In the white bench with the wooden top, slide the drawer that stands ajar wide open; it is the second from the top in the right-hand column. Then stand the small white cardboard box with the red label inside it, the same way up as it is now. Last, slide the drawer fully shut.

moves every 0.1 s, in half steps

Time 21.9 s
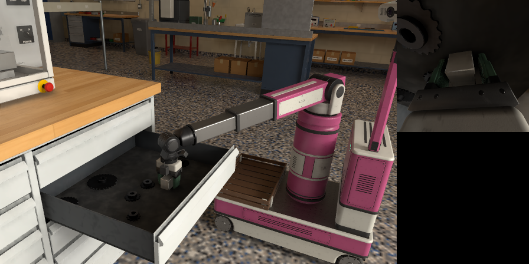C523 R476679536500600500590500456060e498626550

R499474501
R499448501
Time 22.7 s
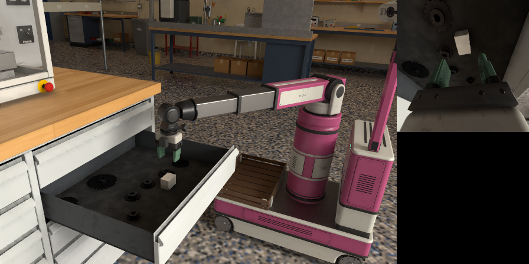C523 R477645536500600500590500456060e498599550

R535416485502500507500
R564446471506500514500
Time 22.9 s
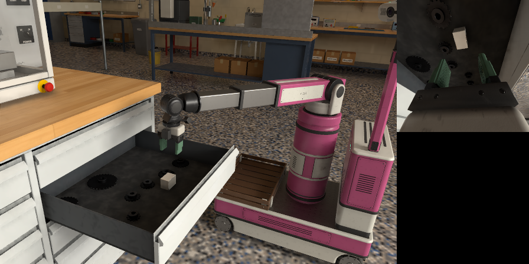C523 R481637534497600501590503456060e501590549

R587476460511498521500
R593492457513500525500
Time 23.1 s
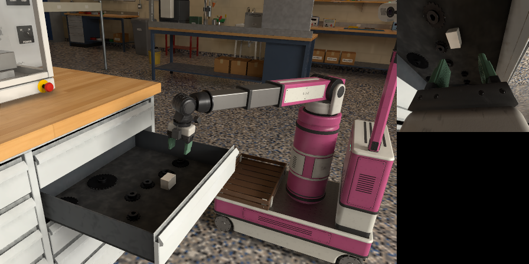C523 R490636530489599505590512457060e512588544

R595502454511500526500
R597502455511500526500
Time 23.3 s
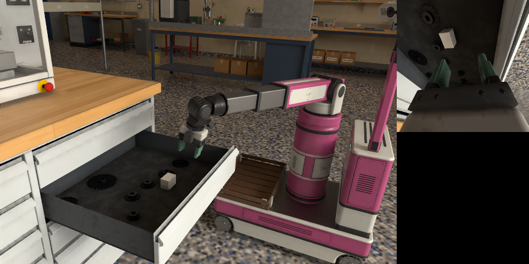C523 R497636526482598509588520457060e525589539

R596502457513500525500
R594500456511500524500
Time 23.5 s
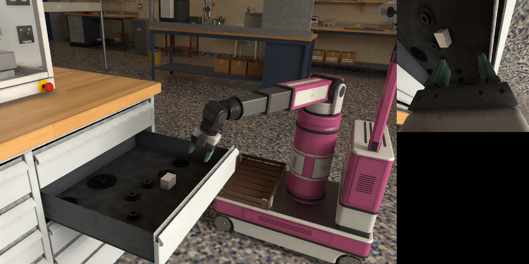C523 R509637520471595514585532459060e538591533

R594500456511500524500
R595500454513500525500
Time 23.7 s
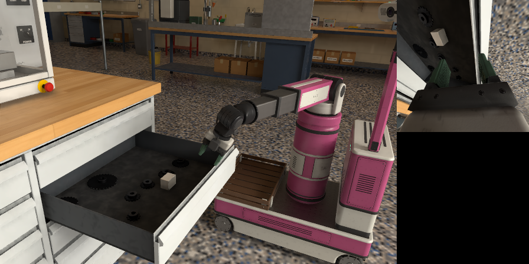C523 R519637516463591518582541460060e551592528

R595502454513500525500
R593510457511500524500
